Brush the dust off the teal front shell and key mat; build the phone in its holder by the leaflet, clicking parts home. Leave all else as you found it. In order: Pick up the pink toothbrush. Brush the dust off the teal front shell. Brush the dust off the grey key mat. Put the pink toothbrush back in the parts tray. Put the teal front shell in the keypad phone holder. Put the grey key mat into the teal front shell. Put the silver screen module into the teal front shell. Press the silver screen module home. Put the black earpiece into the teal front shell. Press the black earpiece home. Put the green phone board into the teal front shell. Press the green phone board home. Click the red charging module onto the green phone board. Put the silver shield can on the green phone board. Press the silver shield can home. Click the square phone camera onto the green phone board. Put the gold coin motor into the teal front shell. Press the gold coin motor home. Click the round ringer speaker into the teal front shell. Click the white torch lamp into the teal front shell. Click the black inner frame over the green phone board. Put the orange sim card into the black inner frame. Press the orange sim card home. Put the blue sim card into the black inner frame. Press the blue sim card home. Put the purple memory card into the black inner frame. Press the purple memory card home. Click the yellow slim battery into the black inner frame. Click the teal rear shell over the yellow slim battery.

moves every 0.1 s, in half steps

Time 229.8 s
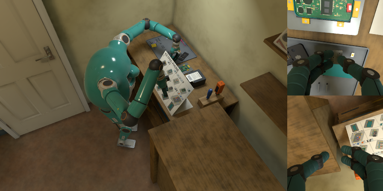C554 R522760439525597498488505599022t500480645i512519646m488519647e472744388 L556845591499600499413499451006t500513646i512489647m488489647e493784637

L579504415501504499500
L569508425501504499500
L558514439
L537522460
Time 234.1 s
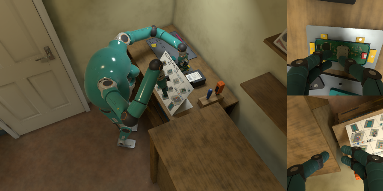C554 R522760439525597498488505599022t500480645i512519646m488519647e472744388 L573849577517598509414519454011t500515646i512487647m488487647e508791621

L506512497
L500510500
L500510500
L500510500
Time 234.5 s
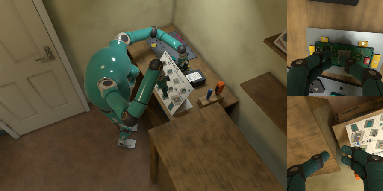C554 R522760439525597498488505599022t500480645i512519646m488519647e472744388 L574852576519598510414521454011t500515646i512487647m488487647e508792621

L500508500
L499510501
L499514501
L500516500
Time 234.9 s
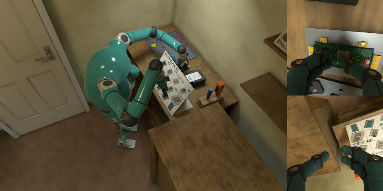C554 R521760439525597498488505599022t500480645i512519646m488519647e472744388 L574852576519598510414521454009t500513644i512487647m488487647e508793621

L501516501
Lt500503502
L503512503t500504503
L503506503
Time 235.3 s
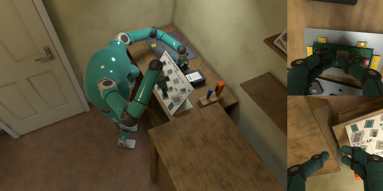C554 R521760439525597498488505599022t500480645i512519646m488519647e472744388 L573853576518598510414521454008t500512644i512487647m488487647e508793621

L503500503t500505503
L503492503t500505503
L500486503499500501500t500505502
L492478508496500510500t500503501
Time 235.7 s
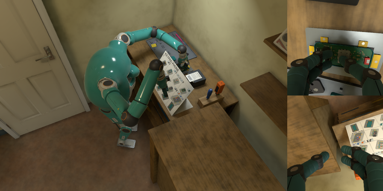C554 R522760439525597498488505599022t500480645i512519646m488519647e472744388 L574851576518598509414520454012t500516647i512487647m488487647e508792621

L482476516490500518500t500499499
L475486523487500524500t500497499
L470498527487500524500t500497499
L480502517492500514500
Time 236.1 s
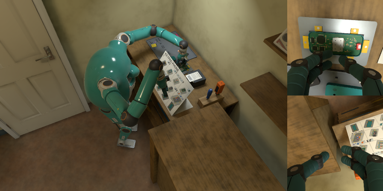C554 R522760439525597498488505599022t500480645i512519646m488519647e472744388 L568848580502600501412502453011t500515646i512487647m488487647e506790624

L492500506497500506500
hold
L501500499
L501500501t500499499i500501500m500501500
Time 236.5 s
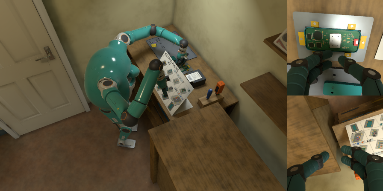C554 R522760439525597498488505599022t500480645i512519646m488519647e472744388 L567848581500600500412500453010t500514646i512487647m488487647e506790624

L499488513500498500500
L497478528500492500500
L494478554500466500500
L491488576500440500500
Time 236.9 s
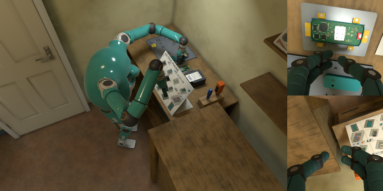C554 R522760439525597498488505599022t500480645i512519646m488519647e472744388 L566844587500600500418500443009t500513645i512488647m488488647e503787628

L490494586501426499500
L490498586503424500500
L490500586501424501500
L490500586500424500500
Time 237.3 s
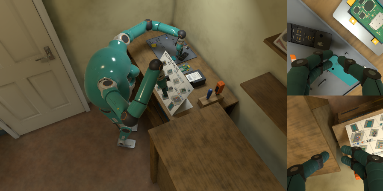C554 R522760439525597498488505599022t500480645i512519646m488519647e472744388 L564844606500600500461500408008t500513645i512488647m488488647e496784635

L489500585501426499500
L490500586503426500500
L490502586503424500500
L491502585501424499500
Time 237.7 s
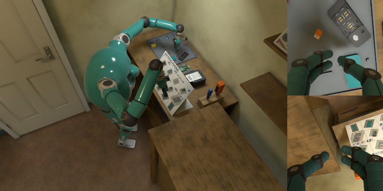C554 R522760439525597498488505599022t500480645i512519646m488519647e472744388 L562844625499600500518500402008t500513645i512488647m488488647e489781640

L490500586501426499500
L489500585501426499500
L489502585501424499500
L490504583501428501500
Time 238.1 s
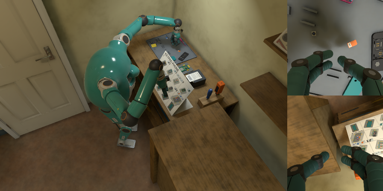C554 R522760439525597498488505599022t500480645i512519646m488519647e472744388 L560844644500600500568500427008t500513645i512488647m488488647e486779643

L491508574501448501500
L494514557501470499500
L496518538501486499500
L497518520
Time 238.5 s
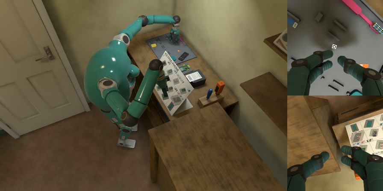C554 R522760439525597498488505599022t500480645i512519646m488519647e472744388 L559847657500600500586500449008t500513645i512488647m488488647e486781642

L499512507
hold
hold
L501506499
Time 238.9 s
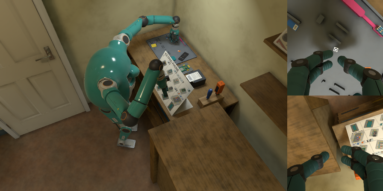C554 R522760439525597498488505599022t500480645i512519646m488519647e472744388 L559848658500600500586500449008t500513645i512488647m488488647e486781642

L501514499500502500500
L501520499500506500500
L499522499501506499500
L497526500501504499500
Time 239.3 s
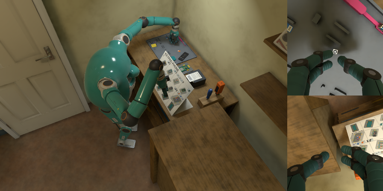C554 R522760439525597498488505599022t500480645i512519646m488519647e472744388 L559853658500600501584500446008t500513645i512488647m488488647e486783642

L500524500500502500500
L500518500
L500512500
L500506500
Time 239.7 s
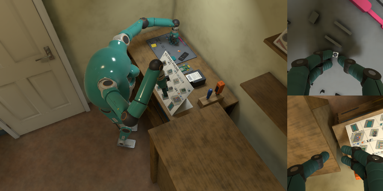C554 R522760439525597498488505599022t500480645i512519646m488519647e472744388 L559856658500600500584500445008t500513645i512488647m488488647e486785642

hold
hold
Lt500496500i500505500m500505500
hold
Lt500496500i500505500m500505500
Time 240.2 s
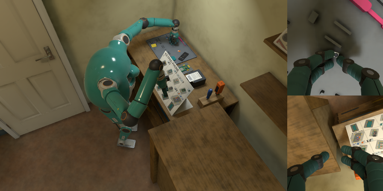C554 R522760439525597498488505599022t500480645i512519646m488519647e472744388 L559856657500600500584500445002t500510645i512491647m488491647e486785641

Lt500496500i500505500m500505500
Lt500496500m500504500
Lt500499499i500502499m500501499
L500498500t500497498i500504498m500502498
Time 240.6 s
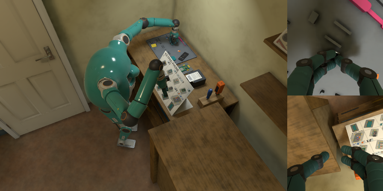C554 R522760439525597498488505599022t500480645i512519646m488519647e472744388 L559856657500600500584500445000t500508645i512494647m488495646e486785641

L500494500t500497498
L500488500t500496498i500504498m500503499
L500484500t500496498i500504498
L500482500t500495498i500505498m500503499
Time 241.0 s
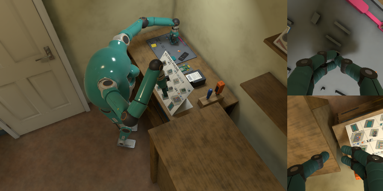C554 R522760439525597498488505599022t500480645i512519646m488519647e472744388 L559853658500600501584500445000t500507644i512495646m488497645e486784642

L500482500m500503499
L500484500
L501488499t500495498
hold
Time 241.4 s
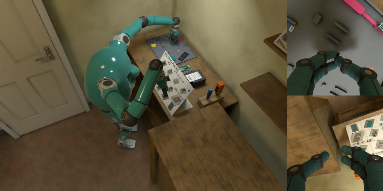C554 R522760439525597498488505599022t500480645i512519646m488519647e472744388 L559850657500600500584500445000t500507644i512494646m488497645e486782642

L500498500
hold
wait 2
L504484484
L510468462500502500500
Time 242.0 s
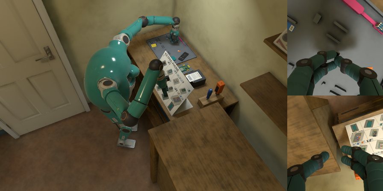C554 R522760439525597498488505599022t500480645i512519646m488519647e472744388 L559849656500600500584500445000t500507644i512494647m488497645e486782642

L517470429500508500500
L523484401500512500500
L526494387500514500500
L527498385499514501500
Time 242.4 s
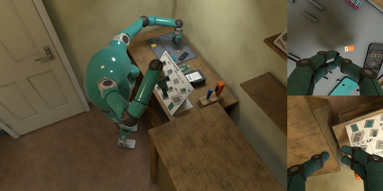C554 R522760439525597498488505599022t500480645i512519646m488519647e472744388 L563844637501600501579500439000t500507644i512494647m488497645e489781641

L528500387497512500500
L527500388499512499500
L526500387499514499500
L526500387500514500500
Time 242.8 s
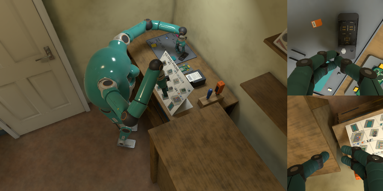C554 R522760439525597498488505599022t500480645i512519646m488519647e472744388 L569844612501600500573499431000t500507644i512494647m488497645e497785634

L527502388500514500500
L525504390497514500500
L523508401499510499500
L518514419500506500500
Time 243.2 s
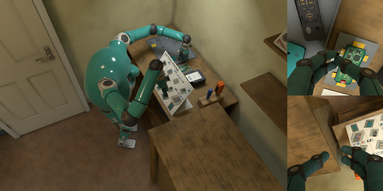C554 R522760439525597498488505599022t500480645i512519646m488519647e472744388 L574845588501600500566499425000t500507644i512494647m488497645e507789623

L511520449500504500500
L506524475
L503516492
hold
